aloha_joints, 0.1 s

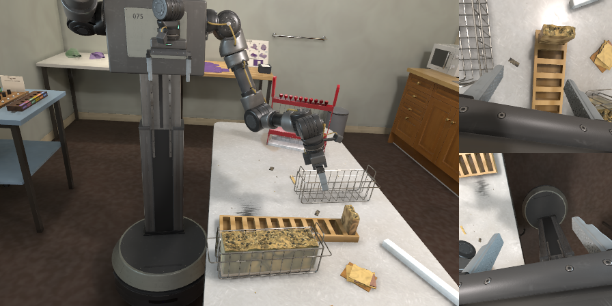R joints 129 -8 -98 120 -57 26 -137, 313 46 494, 0 0 -100, 0 -100 0, 110. L joints 13 21 26 91 -34 -96 79, 476 580 188, 12 37 -92, 96 -27 1, 96. Torso joints 896. Base. Camera 1377 62 750, -88 17 -44, 15 99 7
[0.225, 0.362, 0.454, 1.593, -0.586, -1.681, 1.373, 0.88, 2.255, -0.139, -1.719, 2.099, -0.995, 0.455, -2.390, 1.00, 0.896, 0.000, 0.000, 0.000]

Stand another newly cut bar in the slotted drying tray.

[0.145, 0.215, 0.571, 1.807, -0.638, -1.775, 1.237, 0.88, 2.256, -0.140, -1.718, 2.100, -0.995, 0.454, -2.389, 1.00, 0.896, 0.000, 0.000, 0.000]
